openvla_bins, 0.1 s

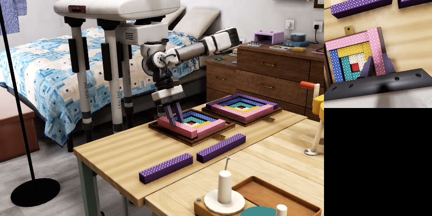R 52 47 1226, 31 95 1, -76 25 -60, 29. Camera 1391, -4 -94 -35

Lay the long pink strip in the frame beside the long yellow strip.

128 130 129 128 128 128 0
